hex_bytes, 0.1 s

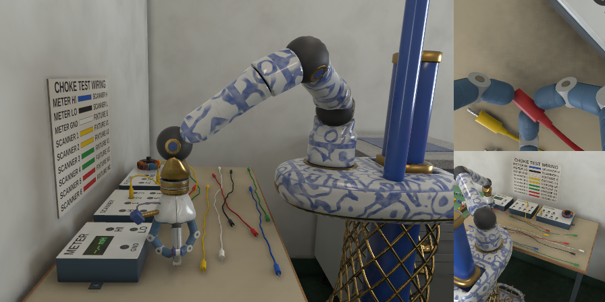R -102 389 682, 1 100 -5, -23 5 97, 17, tips 0 -23 132, 12 7 132, -11 6 132. Base. Camera 1210, 1 21 98, 100 -3 0

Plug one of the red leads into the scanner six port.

8017FD7E5800800800FFF8008357DD7C77E17B98367E37B8800800800
